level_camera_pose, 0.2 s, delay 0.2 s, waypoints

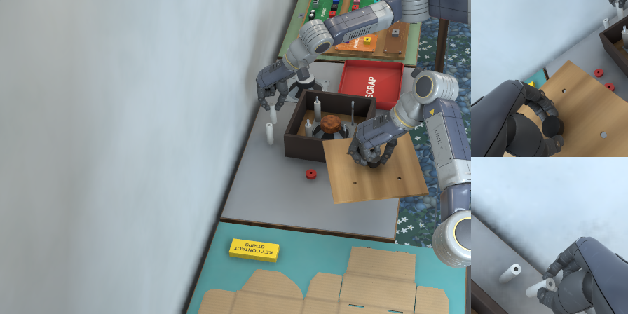R -23 1199 1500, -4 100 0, -99 -4 11, 3, tips 15 33 124, 16 58 126, 7 45 63, -10 43 56, -22 42 51. L 194 1097 1162, 0 100 0, 99 0 -17, 24, tips 15 -27 124, 24 -66 125, 6 -66 125, -11 -43 56, -22 -42 51. Base. Camera 1288, -7 67 74, 100 10 0
R494800625496600500401496511003t500500500i500500500m500500500r500500500l500500500 L549774540500600500599500483024t500500500i500500500m500500500r500500500l500500500 B500500500

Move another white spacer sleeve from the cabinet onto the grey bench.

R494807625495600501401495511000t501505499i500495499m500499502r500499501l501499502 L549774540500600500599500483009t502479493i498512496m501510496
